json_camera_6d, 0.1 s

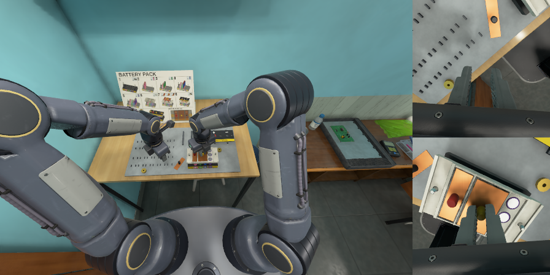R -18 72 741, 0 58 81, 85 -43 31, 11. L -195 83 684, 0 58 81, 69 58 -42, 24. Base. Camera 742, 0 -59 -81
{"right": {"position": [-0.018, 0.072, 0.741], "rotation": [-0.535, -0.686, 0.494, 0.845, -0.434, 0.312], "gripper": 0.011}, "left": {"position": [-0.195, 0.083, 0.684], "rotation": [0.719, -0.564, 0.406, 0.695, 0.585, -0.418], "gripper": 0.024}, "base": [0.000, 0.000, 0.000]}

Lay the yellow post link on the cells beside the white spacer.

{"right": {"position": [-0.018, 0.074, 0.743], "rotation": [-0.534, -0.686, 0.494, 0.845, -0.434, 0.312], "gripper": 0.000}, "left": {"position": [-0.195, 0.083, 0.684], "rotation": [0.719, -0.564, 0.406, 0.695, 0.585, -0.418], "gripper": 0.024}, "base": [0.000, 0.000, 0.000]}
